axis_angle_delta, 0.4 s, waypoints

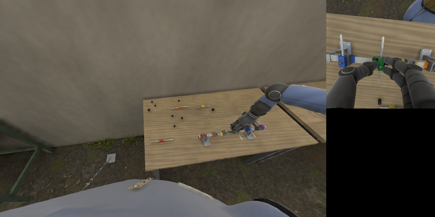R 606 -471 122, 1 0 -100, -32 95 0, 11, tips 0 -17 176, 15 17 177, -15 16 178. Base. Camera 132 3 836, 63 10 -77, 16 -99 -1

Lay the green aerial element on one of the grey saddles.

position: 0.0 0.0 0.0; gripper: 1.8; thumb: 0.0 -0.4 0.0; index: 0.0 0.4 0.0; middle: 0.0 0.4 0.0
base: 0.0 0.0 0.0
